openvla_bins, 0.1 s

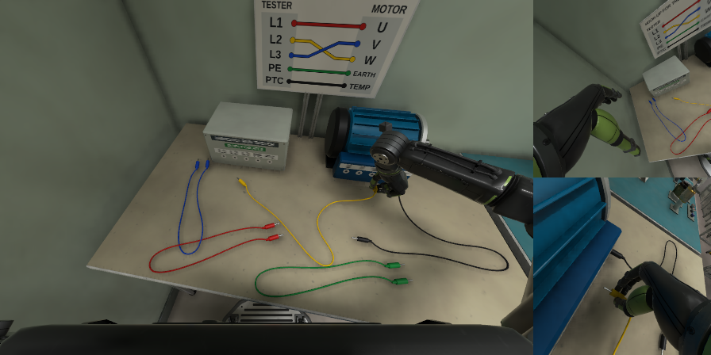R 366 32 644, -16 45 88, 96 26 4, 8, tips 15 35 124, 23 58 125, 6 58 125, -10 43 56, -22 42 51. L -275 -207 110, 0 62 79, 0 79 -62, 96, tips 15 12 123, 21 -106 124, 4 -106 125, -13 -107 122, -28 -104 102. Base. Head 0 52. Camera 585, 0 -62 -78

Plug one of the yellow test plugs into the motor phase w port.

128 124 131 124 128 129 0 128 128 128 128 128 128 128 128 128 128 128 128 128 128 128 128 128 128 128 128 128 255 128 128 128 128 128 128 128 128 128 128 128 128 128 128 128 128 128 128 128 128
